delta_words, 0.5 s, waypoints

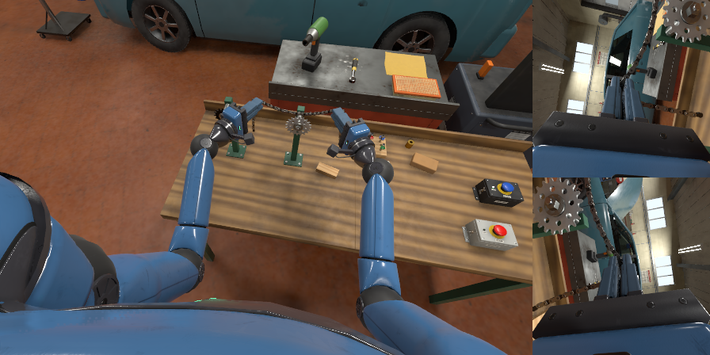R 214 548 571, -32 0 95, 0 -100 0, 8. L -28 549 615, 64 0 77, 1 100 0, 8. Base. Camera 917, 0 85 53, 100 0 0

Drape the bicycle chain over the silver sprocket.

R down 2 near 1 tipaway 0 close 8 L down 2 tipaway 0 close 8 B500500500
